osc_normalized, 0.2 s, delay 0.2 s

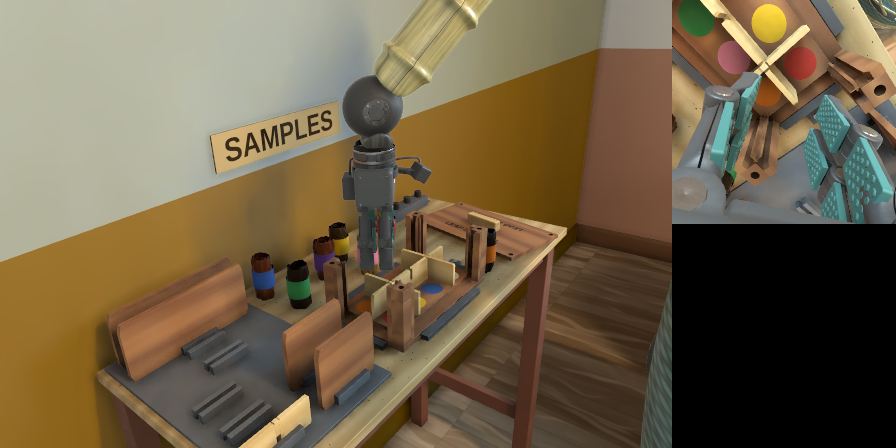R 605 -35 131, 0 0 -100, -58 81 0, 48. Camera 125 539 507, 65 -65 -40, -73 -68 -6

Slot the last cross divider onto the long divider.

[-0.069, 0.269, 0.009, -0.010, -0.004, 0.230, 0.15]
